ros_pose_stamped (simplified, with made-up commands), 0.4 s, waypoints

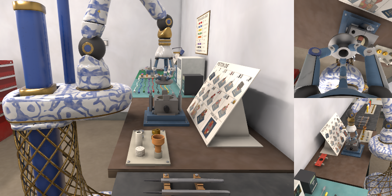R 393 37 193, 0 1 -100, -47 -88 -1, 30, tips 0 -21 145, 20 12 146, -20 12 147. Base. Camera 79 -943 337, 22 95 -24, 97 -23 -1
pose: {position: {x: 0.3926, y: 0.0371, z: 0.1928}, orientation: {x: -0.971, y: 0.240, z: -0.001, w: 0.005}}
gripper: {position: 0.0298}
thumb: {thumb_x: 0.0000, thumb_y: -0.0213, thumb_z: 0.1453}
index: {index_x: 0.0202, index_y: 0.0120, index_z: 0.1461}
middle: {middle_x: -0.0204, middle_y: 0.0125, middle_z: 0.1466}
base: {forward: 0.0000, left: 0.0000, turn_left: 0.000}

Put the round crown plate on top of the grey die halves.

pose: {position: {x: 0.3798, y: -0.0292, z: 0.1887}, orientation: {x: -0.956, y: 0.295, z: -0.001, w: -0.001}}
gripper: {position: 0.0149}
thumb: {thumb_x: 0.0000, thumb_y: 0.0071, thumb_z: 0.1278}
index: {index_x: -0.0169, index_y: -0.0097, index_z: 0.1162}
middle: {middle_x: 0.0180, middle_y: -0.0102, middle_z: 0.1157}
base: {forward: 0.0001, left: -0.0001, turn_left: 0.000}
